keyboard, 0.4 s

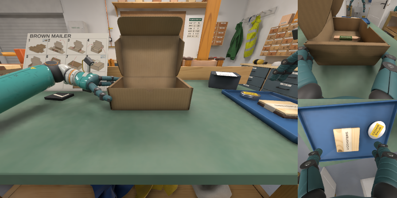R 418 69 259, 0 100 4, 17 -4 98, 126, tips 0 -73 145, 12 73 147, -12 72 146. L -111 118 356, 96 26 -3, -4 1 -100, 126, tips 0 89 137, 12 -88 137, -12 -87 138. Base. Head 0 24. Camera 1013, 0 41 91, 100 0 0

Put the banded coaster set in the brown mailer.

R> a1 f28 w2 x22 thumb 0 14 0 index 0 -12 0 middle 0 -14 0
